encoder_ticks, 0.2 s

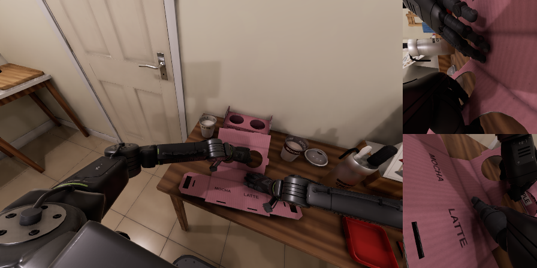R joints 81 40 -117 112 42 -42 54, 440 -81 3, -9 -9 -99, 73 67 -12, 25, tips 47 87 62, 22 119 83, 4 131 82, -15 121 83, -34 104 70. L joints 50 32 -74 93 37 -30 -37, 579 19 38, 72 -1 -69, 1 100 0, 7, tips 16 -25 91, 15 -53 92, 5 -37 62, -8 -34 55, -18 -32 50. Torso joints 686. Base. Head 22 45. Camera 128 32 598, 65 27 -71, 38 -93 0
2967,2498,716,3325,2523,1572,2661,25,47,87,62,22,119,83,4,131,82,-15,121,83,-34,104,70,2614,2410,1202,3104,2466,1709,1628,7,16,-25,91,15,-53,92,5,-37,62,-8,-34,55,-18,-32,50,686,0,0,2048,2301,2564

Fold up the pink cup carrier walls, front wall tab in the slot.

2966,2498,716,3324,2525,1572,2660,9,46,87,62,22,121,82,1,116,97,-16,116,87,-34,105,70,2616,2410,1201,3104,2469,1708,1628,3,15,-28,89,15,-52,91,5,-36,62,-8,-34,55,-18,-32,50,686,0,0,2048,2301,2564
